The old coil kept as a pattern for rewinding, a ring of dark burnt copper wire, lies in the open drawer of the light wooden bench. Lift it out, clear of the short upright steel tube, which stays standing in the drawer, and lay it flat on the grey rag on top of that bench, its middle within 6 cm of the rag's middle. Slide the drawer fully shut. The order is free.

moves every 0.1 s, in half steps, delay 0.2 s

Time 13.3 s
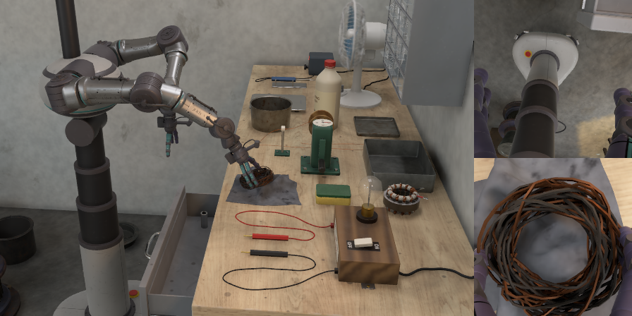C526 R511694610557582490482500402083t500450595i508548596m492550596e438630611 L446691653500600500491500400083t500550596i508451597m492451597e445621702

R500518500
R500514500
R500510500
hold
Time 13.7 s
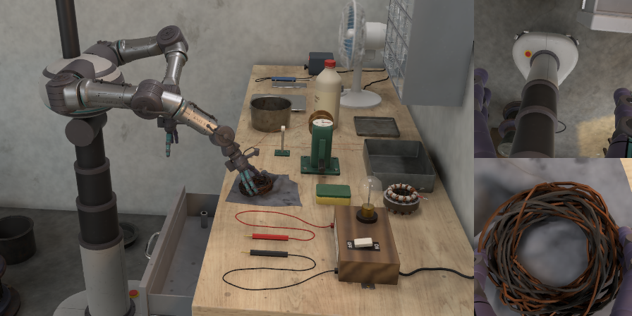C526 R511699609557582490482500402083t500450595i508548596m492550595e439636612 L446690653500600500491500400083t500550596i508451597m492451597e445621702

hold
Rt500518505i500488503m500485504
Rt500492497i500510496m500510495
Rt500489494i500514492m500514492
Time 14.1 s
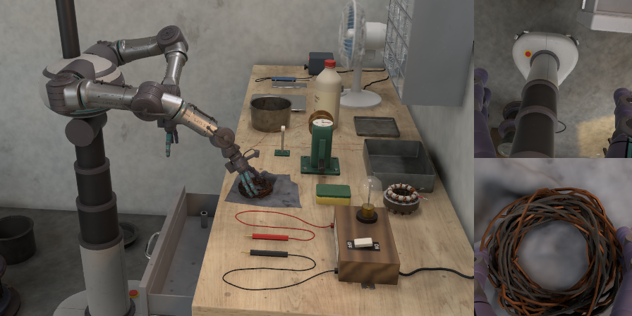C526 R511700609556582490482500402083t500450595i508548596m492550595e439637612 L446691653500600500491500400083t500550596i508451597m492451597e445621702

Rt500487492i500514492m500514492
Ri500511493m500510494
Rt500497498i500504498m500502499
Rt500502501i500499501m500498502
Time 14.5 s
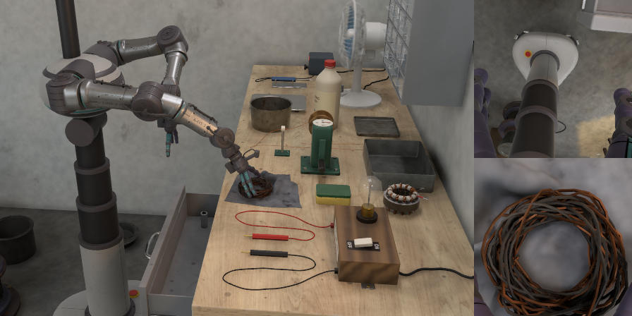C526 R511700609557582490482500402083t500438589i508561590m492563588e439637612 L446691653500600500491500400083t500550596i508451597m492451597e445621702

Rt500503502m500496503
hold
Rt500501501
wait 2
R493492502
R488484503
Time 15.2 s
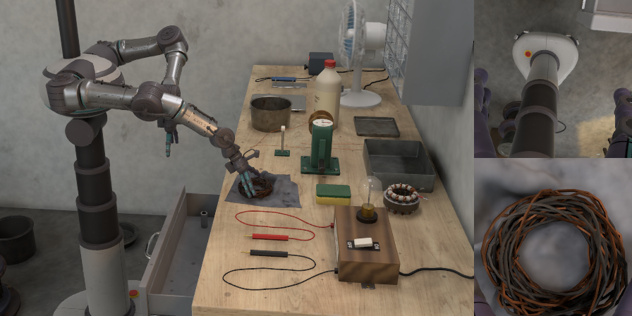C526 R511700609557582490482500402083t500439589i508562590m492562590e439637612 L446691653500600500491500400083t500550596i508451597m492451597e445621702

R481472505
R476464504
R478468503
R485478503
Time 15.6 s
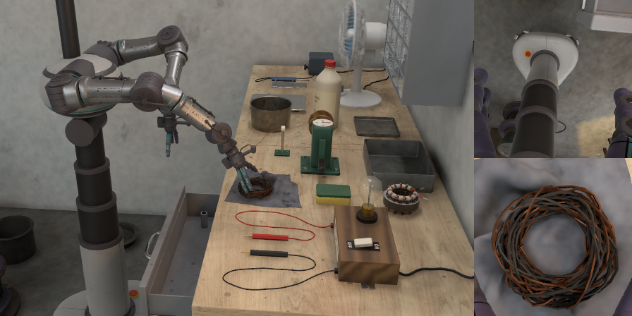C526 R508696610557582490482500402083t500439590i508562590m492562590e438630612 L446691653500600500491500400083t500550596i508451597m492451597e445621702

R493488502
R497496500
hold
hold
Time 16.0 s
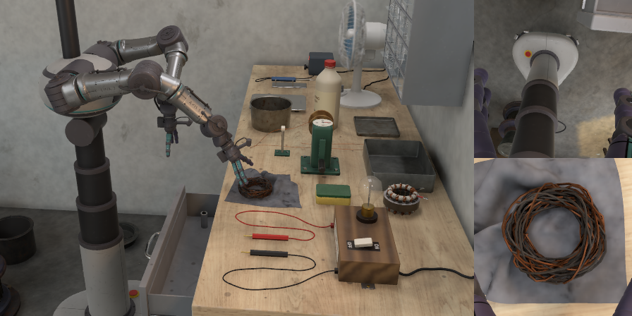C526 R506692611557582490482500402083t500439590i508562590m492562590e437622614 L446691653500600500491500400083t500550596i508451597m492451597e445621702

R492500497497498500500t500511506i500485507m500486507
R482502491494494501500t500516506i500482507m500483507
R467502484492488501500t500514505m500485505
R452504477487482500500t500508502i500491502m500491502
R433504468482476501500t500504501i500494501m500494501
